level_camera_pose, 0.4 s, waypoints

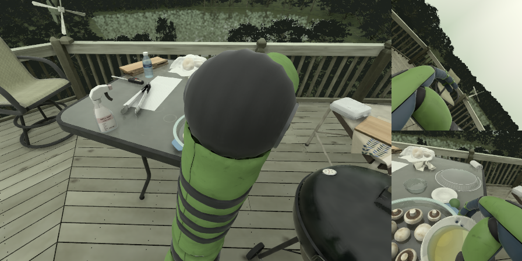R 175 448 582, -34 93 14, 41 1 91, 107, tips 14 -23 142, 23 99 144, 6 98 144. L -516 199 26, 12 2 99, 99 12 -12, 118, tips 15 27 141, 23 -110 144, 6 -110 144. Camera 1517, 0 63 77, 100 0 0
R544612395466593514541501591107t500500500i500500500m500500500 L371550256512502599599512488118t500500500i500500500m500500500

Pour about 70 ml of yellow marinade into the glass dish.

R544612395475596510541501591092t501521506i499483500m500489499
